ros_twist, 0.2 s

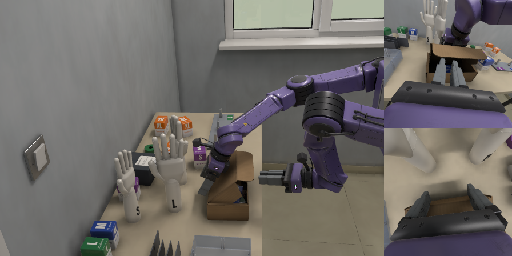R 688 -11 70, 45 2 -89, 6 -100 0, 90. L 483 41 139, 97 -18 -16, -18 -98 2, 16. Base. Camera 507 1106 896, 16 -87 -47, -99 -15 -6

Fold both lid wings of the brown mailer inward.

right_twist: {linear: {x: 0.000, y: 0.000, z: 0.000}, angular: {x: 0.00, y: 0.00, z: 0.00}}
right_gripper: {position: 0.090}
left_twist: {linear: {x: -0.002, y: -0.083, z: 0.087}, angular: {x: 0.11, y: 0.30, z: -0.61}}
left_gripper: {position: 0.007}
cmd_vel: {linear: {x: 0.000, y: 0.000}, angular: {z: 0.00}}
